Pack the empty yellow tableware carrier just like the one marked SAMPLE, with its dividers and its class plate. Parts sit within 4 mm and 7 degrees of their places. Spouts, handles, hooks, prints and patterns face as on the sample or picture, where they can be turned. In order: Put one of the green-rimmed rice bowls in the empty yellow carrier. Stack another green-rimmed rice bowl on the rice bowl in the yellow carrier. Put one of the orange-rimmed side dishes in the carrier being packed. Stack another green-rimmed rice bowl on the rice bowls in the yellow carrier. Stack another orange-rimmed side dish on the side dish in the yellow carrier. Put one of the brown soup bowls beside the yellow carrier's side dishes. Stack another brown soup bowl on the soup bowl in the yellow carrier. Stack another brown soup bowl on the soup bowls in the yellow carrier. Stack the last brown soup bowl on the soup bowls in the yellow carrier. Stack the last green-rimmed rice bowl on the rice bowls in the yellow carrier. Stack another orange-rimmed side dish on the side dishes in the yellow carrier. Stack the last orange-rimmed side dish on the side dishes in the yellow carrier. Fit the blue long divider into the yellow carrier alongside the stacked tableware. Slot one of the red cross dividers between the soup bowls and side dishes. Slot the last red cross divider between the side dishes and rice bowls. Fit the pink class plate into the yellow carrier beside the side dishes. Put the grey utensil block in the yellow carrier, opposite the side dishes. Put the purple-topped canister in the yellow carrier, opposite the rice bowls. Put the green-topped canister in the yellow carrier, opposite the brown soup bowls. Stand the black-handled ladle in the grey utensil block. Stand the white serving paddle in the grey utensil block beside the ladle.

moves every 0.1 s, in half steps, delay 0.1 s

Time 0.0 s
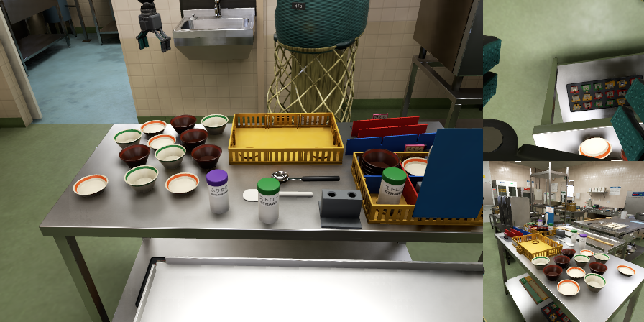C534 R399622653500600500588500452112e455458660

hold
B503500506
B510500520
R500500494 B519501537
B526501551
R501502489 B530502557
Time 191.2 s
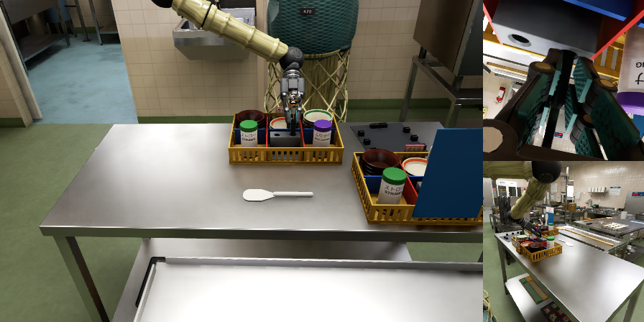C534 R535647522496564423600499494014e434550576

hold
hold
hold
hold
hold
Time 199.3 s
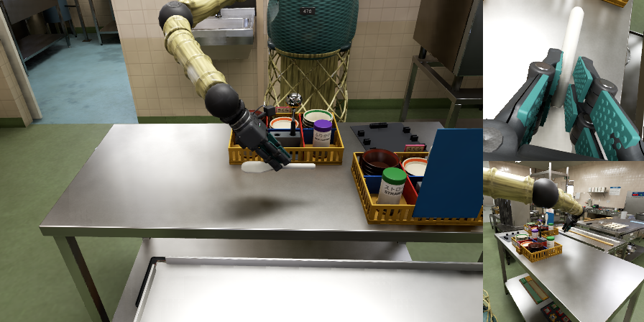C534 R519637460564576494493499400014e439569574

R501400510493494504500e481444508
R502408520488492508500e472444517
R502436529481488512500
R502462535475484516500
R503480537474482516500
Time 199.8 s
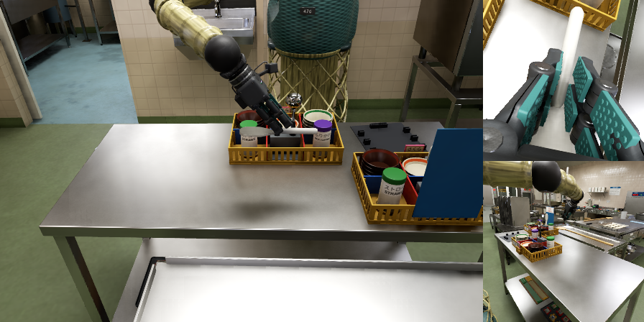C534 R519615464560580490499489401014e433557577

R503490537474482516500
R501496537474482516500e467482531
R503496537474482516500e469486530
R503498537474482516500e471484529
R503500539474482518500e473480529
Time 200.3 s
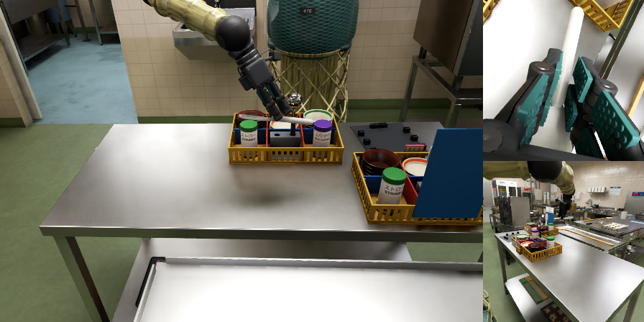C534 R519612474549584478519464408014e423550586

R503500539474484518500
R503498537474484518500
R501500537476482518500
R503498537477482519500e483482522
R503500539477482521500e483486522
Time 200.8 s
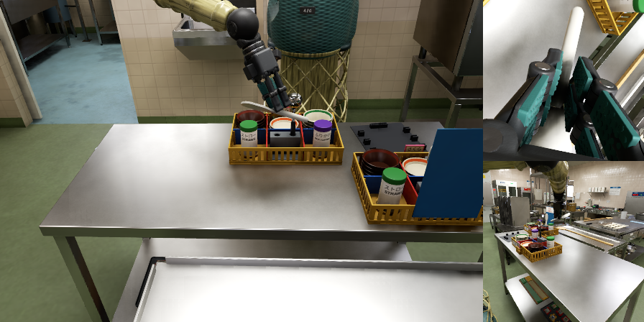C534 R520612484540584463541448425014e417544593

R503500539478482523500
R501498539480482523500
R503498539480484525500
R503500539481484527500
R503500539483484526500e495488510
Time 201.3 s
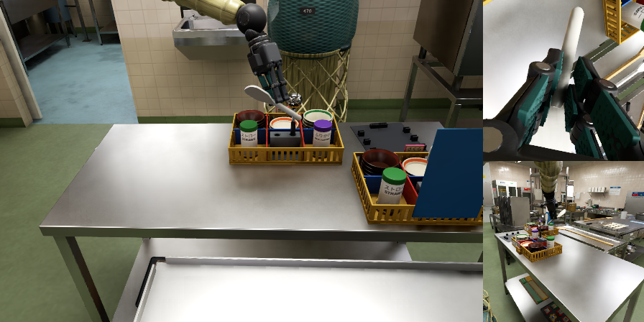C534 R520612496527582450566446447014e413537599

R503498537483484526500
R501500537483484528500
R501500537484484530500
R503498537484486530500
R503498539486486529500
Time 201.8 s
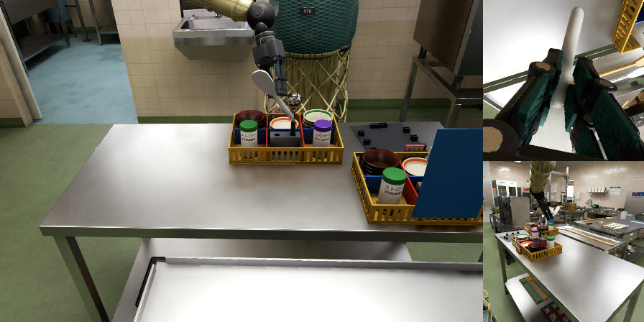C534 R520612507514578439585459468014e412533601

R503500539486484529500
R503502537484484530500
R503504537483486528500
R503508537483486528500
R504516534485486527500e509508487
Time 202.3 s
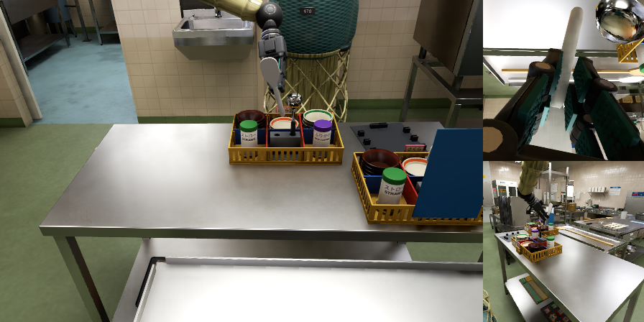C534 R521612517503570429597481485014e414530600

R502544529488490522500
R502568520492492517500
R500570508
R501558504
R502532501500500500500
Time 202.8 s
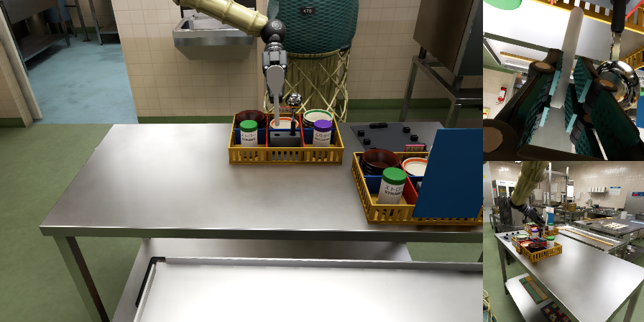C534 R521625523499564423600495494014e416538595

hold
R500500500
hold
R500502500
R500508500
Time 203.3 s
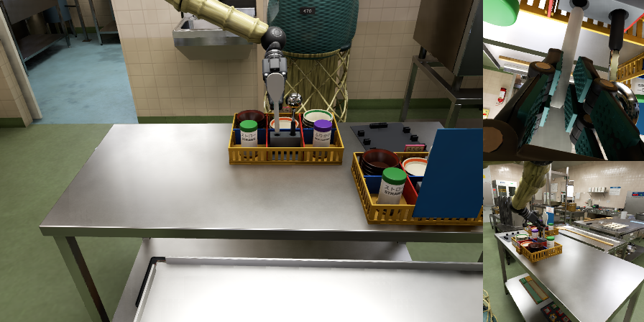C534 R521629523499564423600495494014e417540594

R501518502
R501522502498500501500
R502526499
R504536499501500502500
R506548500502500506500
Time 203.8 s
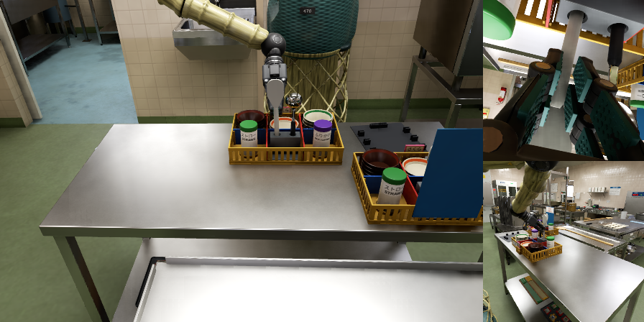C534 R521636523498564423600496494014e418545592

R506552500500500506500
R504550501499500504500
R502538501
R501526502501500502515
R500512500
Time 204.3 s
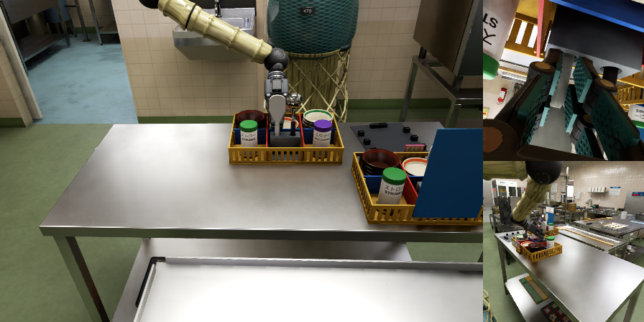C534 R522647523496564423600499494014e421552588

hold
hold
hold
hold
hold
